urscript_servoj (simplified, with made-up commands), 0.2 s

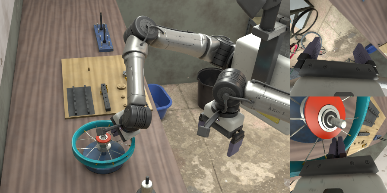R joints 115 23 -130 92 -86 95 58, 562 -239 935, -1 -62 -79, 3 -79 62, 2. L joints 122 32 -98 94 118 -97 62, 500 136 1140, 0 0 -100, 0 -100 0, 94. Torso joints 224. Base. Camera 1157 561 1830, -54 -60 -60, -77 64 5
right: servoj([2.0015, 0.3968, -2.2612, 1.6041, -1.4959, 1.6521, 1.0074])
right: rq_move(249)
left: servoj([2.1351, 0.5579, -1.7124, 1.6427, 2.0580, -1.6986, 1.0825])
left: rq_move(0)
set_torso([0.224])
set_base([0.000, 0.000, 0.0000])

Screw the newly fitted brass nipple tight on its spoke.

right: servoj([1.9884, 0.4881, -2.1905, 1.6075, -1.4409, 1.5764, 0.8882])
right: rq_move(254)
left: servoj([2.1346, 0.5567, -1.7120, 1.6431, 2.0586, -1.6973, 1.0842])
set_base([0.000, 0.000, 0.0002])
